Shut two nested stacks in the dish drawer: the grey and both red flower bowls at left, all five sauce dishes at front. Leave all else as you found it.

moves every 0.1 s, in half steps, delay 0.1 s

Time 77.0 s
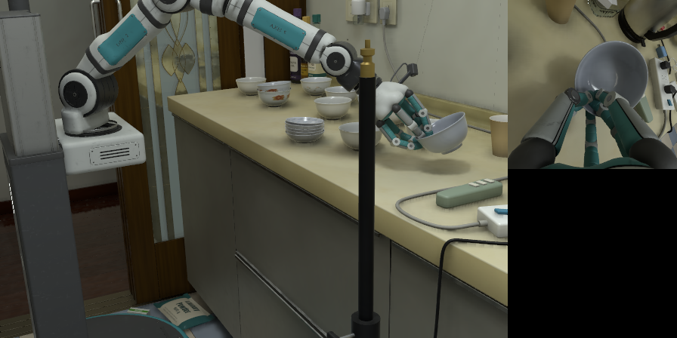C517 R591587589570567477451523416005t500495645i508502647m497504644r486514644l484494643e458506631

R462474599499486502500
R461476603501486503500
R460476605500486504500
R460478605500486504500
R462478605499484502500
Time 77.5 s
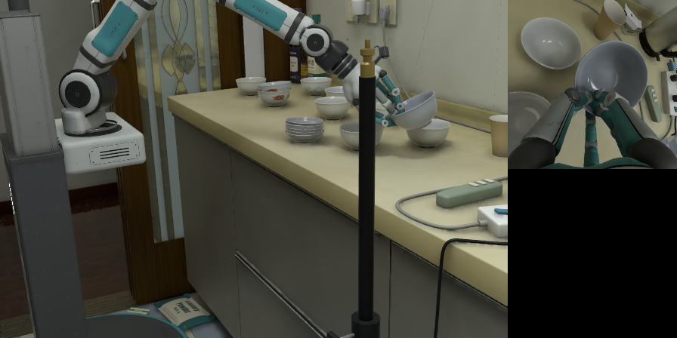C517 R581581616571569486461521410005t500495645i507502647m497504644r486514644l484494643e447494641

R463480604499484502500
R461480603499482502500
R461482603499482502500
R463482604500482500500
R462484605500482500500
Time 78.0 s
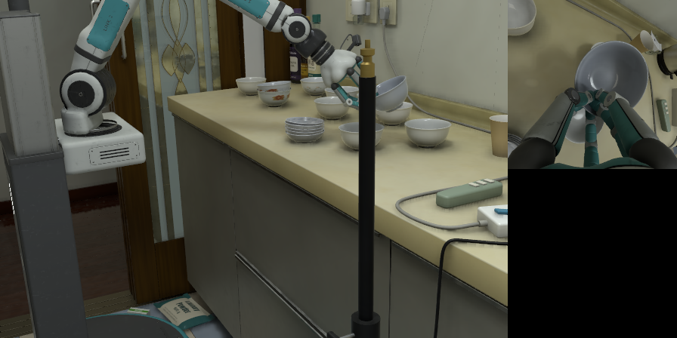C517 R571576644571570496475520405005t500495645i507502647m497504644r486514644l484494643e436487649

R462484605500482500500
R463484603500480500500
R463486604501480498500
R463488604501480498500
R463488604501480498500
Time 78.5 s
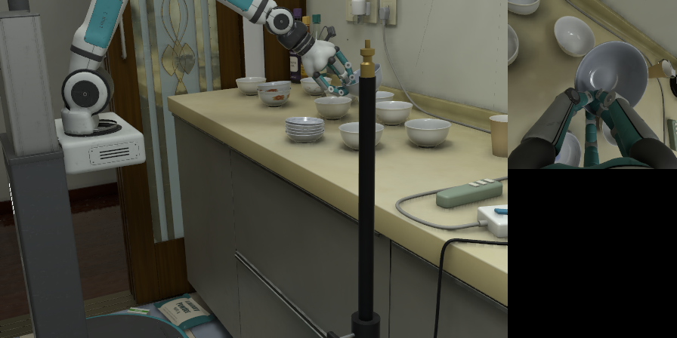C517 R561573673571570509492520402005t500495645i507502647m497504644r486514644l484494643e427482655

R463490604501478498500
R462490605500478500500
R464490606499480504500
R463490604498480506500
R463492604498478506500
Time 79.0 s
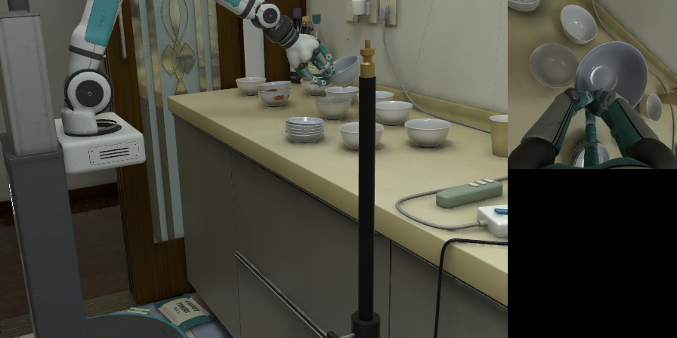C517 R551571702567571521511518402005t500495645i507502647m497504644r486514644l484494643e422481660

R463492604497478507500
R463494604496478511500
R461494603493478512500
R461494603492480514500
R461494603492480514500
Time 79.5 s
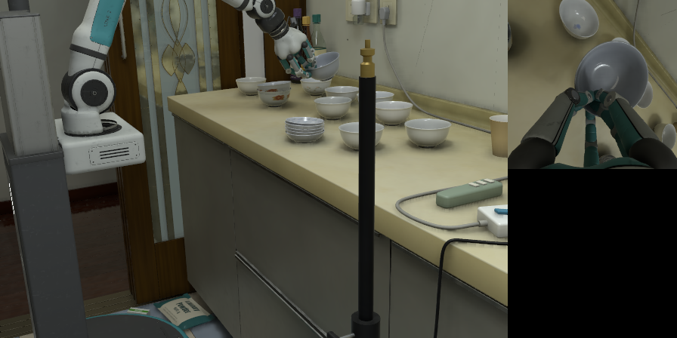C517 R541570731555578529528515405005t500495645i507502647m497504644r486514644l484494643e423482666

R462496599492480516500
R465496592490482515500
R472494575491486512500
R479496554495488509500
R489496528
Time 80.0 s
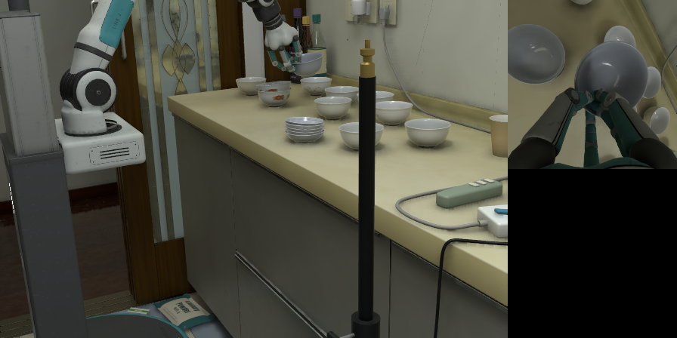C517 R532570756539587529541511409004t500495645i507502647m497504644r486514644l484494643e428487677

R494496511
hold
hold
hold
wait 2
R500498496
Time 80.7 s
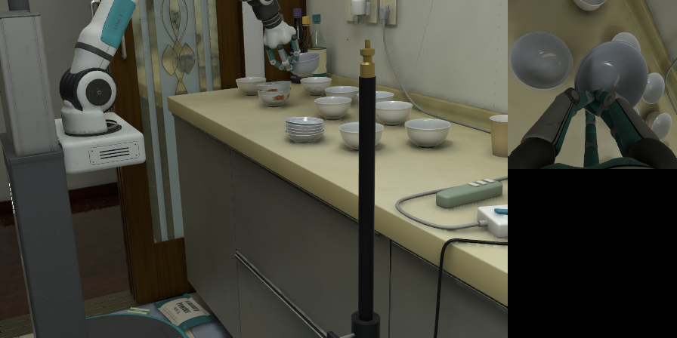C517 R530570758538588529543512410004t500495645i507502647m497504644r486514644l484494643e429488679

R500498494
hold
R500496496
hold
hold
R484498509499496504500
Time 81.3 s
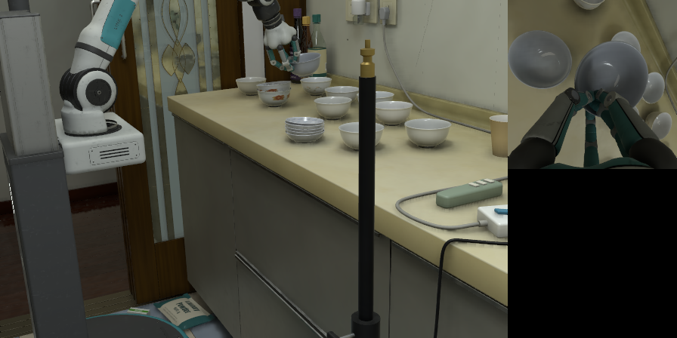C517 R531570758538588529543512410004t500495645i507502647m497504644r486514644l484494643e429488679

R466500521495494509500
R448502536489492513500
R434504545487488517500
R427506551485486518500
R430508548485488516500
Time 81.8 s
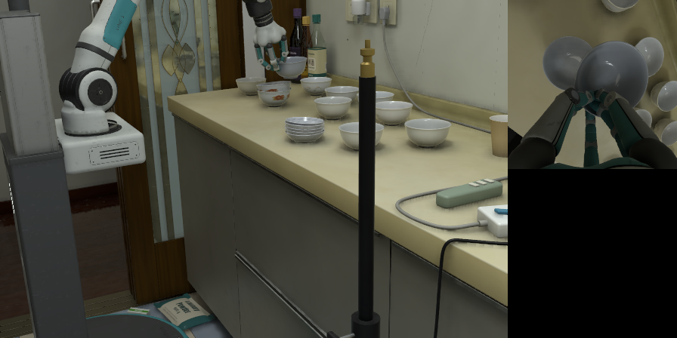C517 R518571767526594524548509413004t500495645i507502647m497504644r486514644l484494643e429489683

R445520537489490513500
R464532521493494508500
R482540508
R496538500501500503500
R499530497
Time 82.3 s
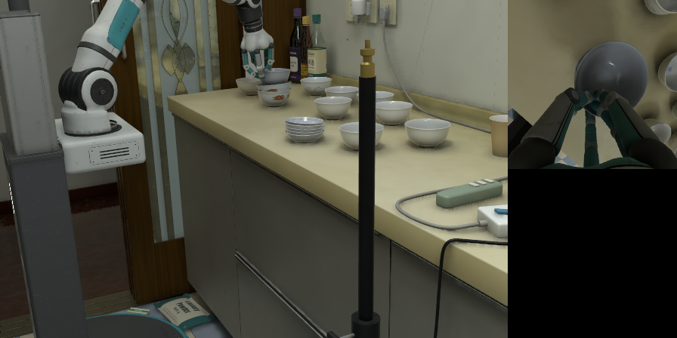C517 R507579774517597517553506415004t500495645i507502647m497504644r486514644l484494643e430493690

R500522496
R499510497
hold
hold
hold
Rt500517487i470506475m489478479r516483485l523508485
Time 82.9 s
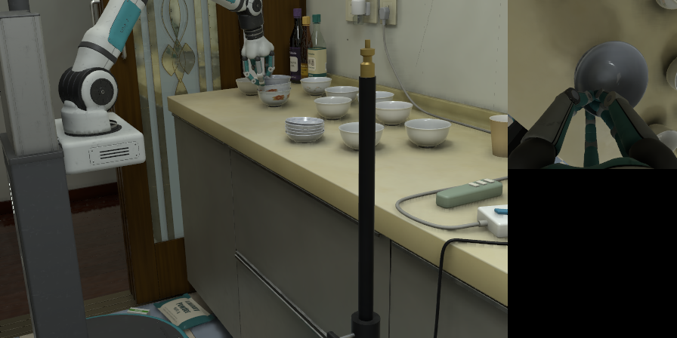C517 R507584774516597518553507415004t500495645i507502647m497504644r486513644l484494643e431494691

Rt500505494i485501487m497491491r512490493l514505493
Rt500492500i504495497m508506500r505498500l503501500
Rt500487502i510493499m512512503r503501503l499500503
Rt500487503m514513504r503502503
Rt500489503m513512504l500500502
